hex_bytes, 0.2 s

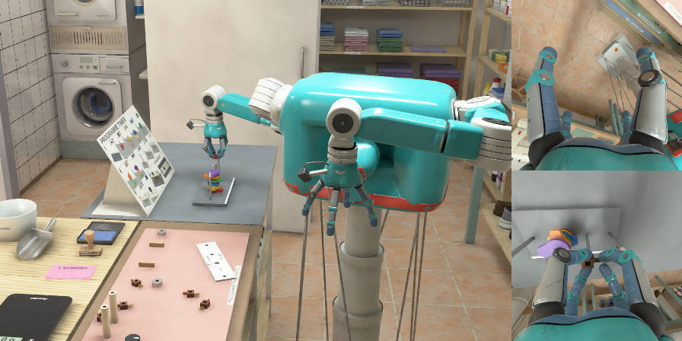R -139 763 2182, 1 99 14, 78 -10 62, 20, tips 0 -19 122, 13 0 120, 0 14 121, -20 0 123. L 177 572 1238, 0 100 0, -94 0 35, 126, tips 0 73 123, 73 0 123, 0 -73 123, -73 0 123. Base. Camera 902, 0 35 93, 100 0 0

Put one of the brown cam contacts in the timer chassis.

81781984A800800800E008008008008008008008008008007FE80D7FA800800800800800800000800800800800800800800800800800800800800800800
